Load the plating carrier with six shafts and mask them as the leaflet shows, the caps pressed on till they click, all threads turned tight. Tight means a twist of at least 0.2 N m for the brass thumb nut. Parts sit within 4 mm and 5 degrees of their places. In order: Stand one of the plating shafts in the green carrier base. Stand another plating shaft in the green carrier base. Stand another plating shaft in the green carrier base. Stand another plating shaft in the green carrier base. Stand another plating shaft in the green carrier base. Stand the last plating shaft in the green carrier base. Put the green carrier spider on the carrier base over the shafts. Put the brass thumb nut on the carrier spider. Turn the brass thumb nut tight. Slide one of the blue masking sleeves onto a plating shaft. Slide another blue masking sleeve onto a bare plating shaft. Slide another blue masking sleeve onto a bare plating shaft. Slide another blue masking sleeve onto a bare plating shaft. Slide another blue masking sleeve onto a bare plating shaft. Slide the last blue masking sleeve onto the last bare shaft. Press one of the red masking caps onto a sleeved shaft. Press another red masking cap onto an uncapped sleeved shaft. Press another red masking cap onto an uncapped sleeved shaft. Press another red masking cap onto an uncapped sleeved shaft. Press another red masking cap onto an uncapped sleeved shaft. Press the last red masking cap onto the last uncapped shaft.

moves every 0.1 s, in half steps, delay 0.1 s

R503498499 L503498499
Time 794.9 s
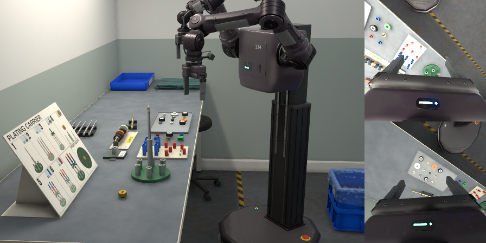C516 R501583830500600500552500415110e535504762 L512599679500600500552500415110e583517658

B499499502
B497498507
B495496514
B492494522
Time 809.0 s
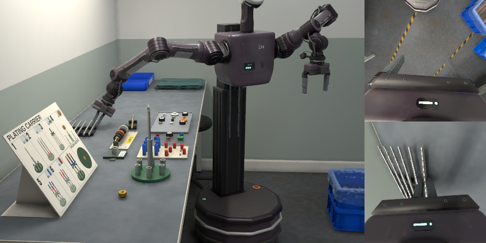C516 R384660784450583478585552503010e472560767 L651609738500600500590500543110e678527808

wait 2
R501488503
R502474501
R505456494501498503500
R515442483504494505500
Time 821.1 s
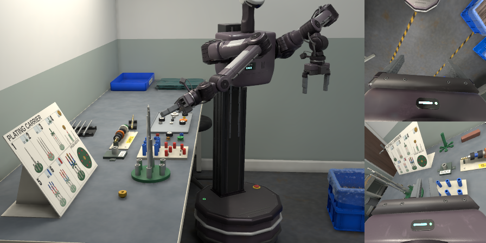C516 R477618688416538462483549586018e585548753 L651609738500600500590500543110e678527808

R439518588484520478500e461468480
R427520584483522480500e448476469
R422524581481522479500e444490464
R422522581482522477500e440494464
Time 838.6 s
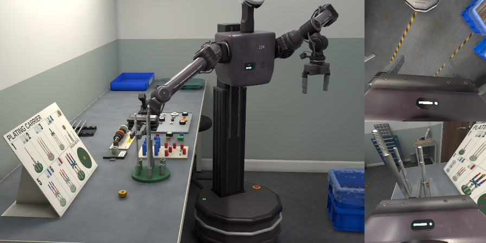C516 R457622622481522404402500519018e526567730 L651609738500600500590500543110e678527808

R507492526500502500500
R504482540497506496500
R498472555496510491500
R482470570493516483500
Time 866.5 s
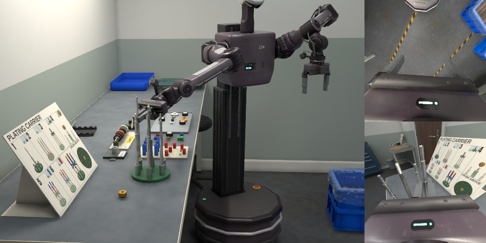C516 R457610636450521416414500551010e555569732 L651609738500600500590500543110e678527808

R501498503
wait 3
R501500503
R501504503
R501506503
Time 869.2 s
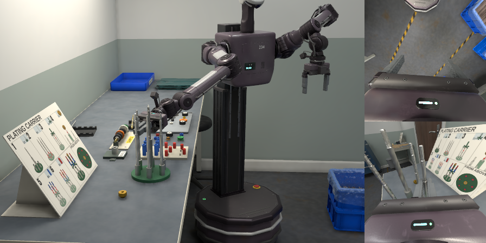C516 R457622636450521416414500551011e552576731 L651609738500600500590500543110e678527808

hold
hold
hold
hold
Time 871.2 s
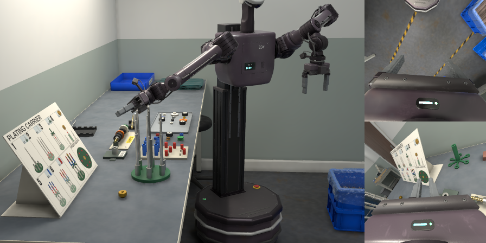C516 R429617689426531441463555575018e542549733 L651609738500600500590500543110e678527808

R436500598485528472500
R436500598483528471500
R436502598483528471500
R436502598483526471500
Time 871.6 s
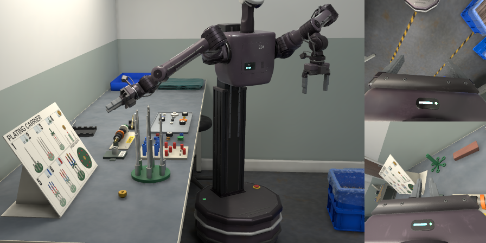C516 R414618710422542453493569572018e529543735 L651609738500600500590500543110e678527808

R437502596482526473500
R436502598485528472500
R437504596485528472500
R440512595483528471500
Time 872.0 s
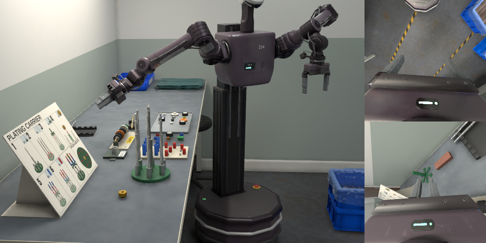C516 R400619731424553463523576561018e512540740 L651609738500600500590500543110e678527808

R441522593483528471500
R443534590482528473500
R444542586482526473500
R447548585483526471500
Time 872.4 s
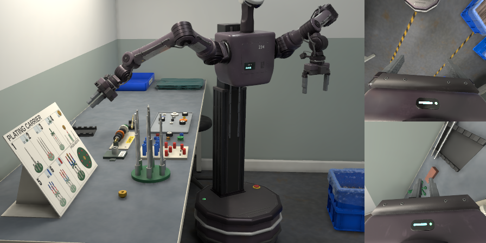C516 R386626751430565471551575543018e494543749 L651609738500600500590500543110e678527808

R446548587483528471500
R446550587482528473500
R448550583484528474500
R450548575486524475500
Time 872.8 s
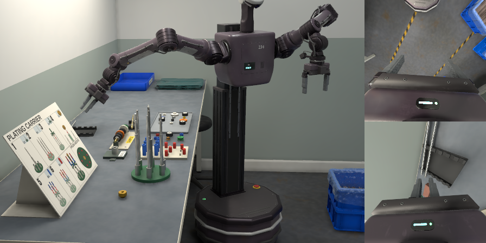C516 R374637770440576476573565521018e476554761 L651609738500600500590500543110e678527808

R455544565486520479500
R465540547489516486500
R472532528494510490500
R484520514
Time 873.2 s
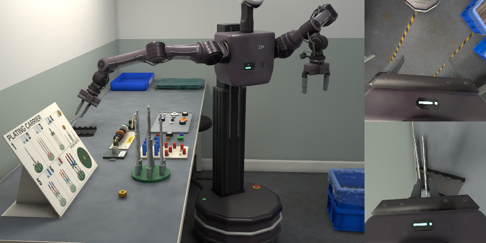C516 R365647782448582477584554504018e467569774 L650609738500600500590500543110e678527808

R493510505
R497502501
hold
hold
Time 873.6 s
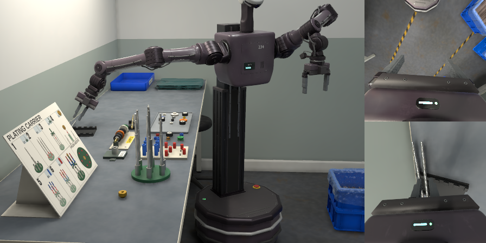C516 R363650782448583477584554503018e466571775 L651609738500600500590500543110e678527808

hold
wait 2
R497502501
R493510501
R487522503
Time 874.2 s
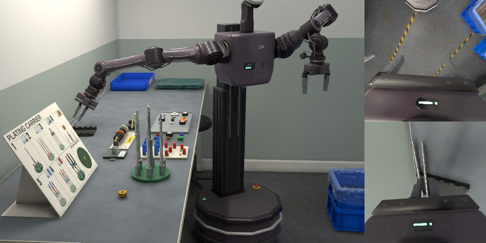C516 R362651782448583477584554504018e466573776 L651609738500600500590500543110e678527808

R480530503500502500500
R479532502
R481530502
R486522502
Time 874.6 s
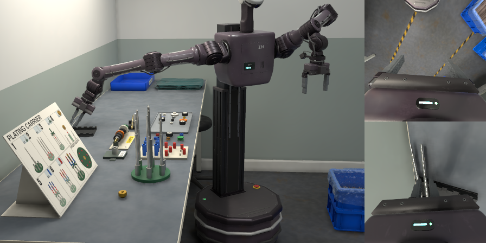C516 R358658782448583478584553503018e464580784 L650609738500600500590500543110e678527808

R492514503
hold
hold
R502498501500500500482
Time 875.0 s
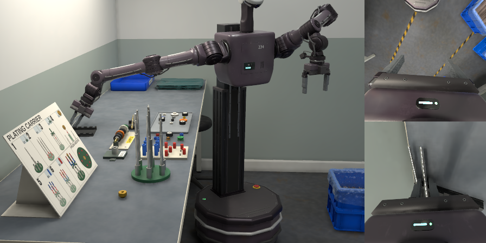C516 R356660782448583477584554503018e464582787 L651609738500600500590500543110e678527808

hold
hold
hold
hold
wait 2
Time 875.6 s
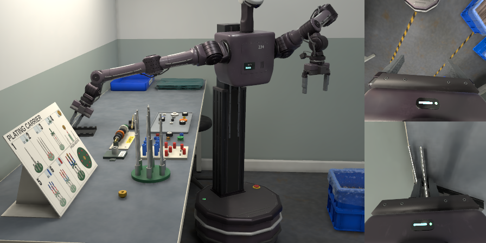C516 R356660782448583478584553503018e463583787 L651609738500600500590500543110e678527808

hold
hold
hold
R501488503
R502476501
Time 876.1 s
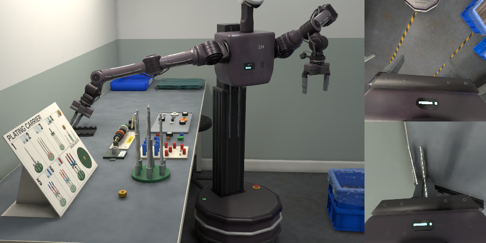C516 R356660782449583478585553503010e463582787 L651609738500600500590500543110e678527808

R508460493501496503500
R516446486504492506500
R530440468505486512500
R543442452510478516500
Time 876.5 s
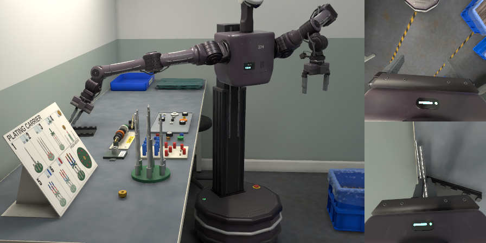C516 R358651780447581477582556508010e466572776 L651609738500600500590500543110e678527808

R556446439514472521500
R565452430517468524500
R570456426518466525500
R571456424518464525500
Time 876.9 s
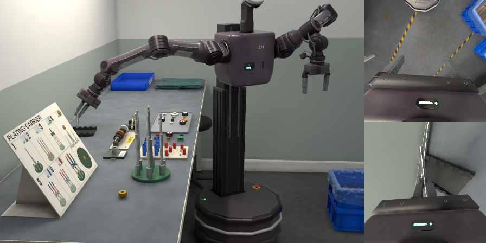C516 R371640765439574473567567531010e478551761 L651609738500600500590500543110e678527808

R569456423518464525500
R569454423518464525500
R568454425518466525500e575468451
R569454423517466524500
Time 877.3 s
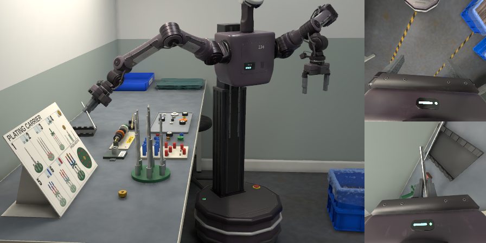C516 R386631747433566466541571557010e494540750 L651609738500600500590500543110e678527808

R569454423517464524500
R569454423517464524500
R569458423518466527500
R572462422518466527500
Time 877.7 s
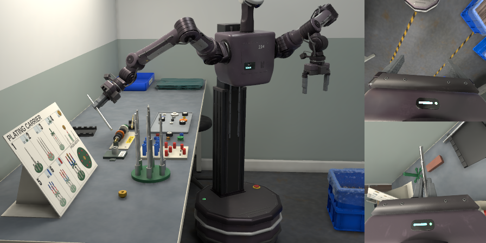C516 R402621729432559457510566574010e512536742 L651609738500600500590500543110e678527808

R573468420517466524500
R573474419517464524500
R574478417517464524500
R576480418518466525500
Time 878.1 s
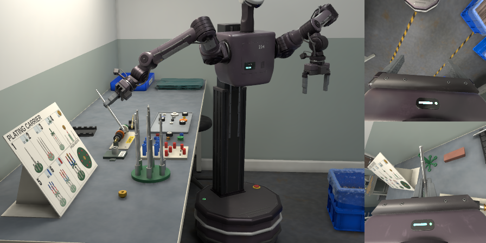C516 R418615711434552446476554581010e529537738 L651609738500600500590500543110e678527808

R576480418518466525500
R578480419517464524500
R577480420517464524500
R575480420516466526500
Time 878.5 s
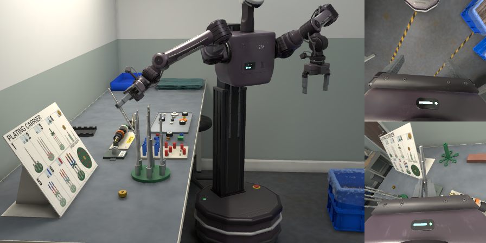C516 R435612692440548436446535577010e546541736 L651609738500600500590500543110e678527808

R576480418516466526500
R578482419517464524500
R572484427518468523500e542518506
R560484436514472521500
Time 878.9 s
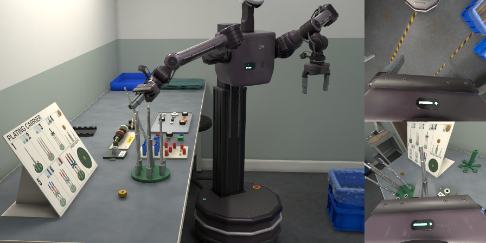C516 R451608673449546428423512562010e558546737 L651609738500600500590500543110e678527808

R545486456509480514500
R529490474504488509500
R513492489502492505500
hold
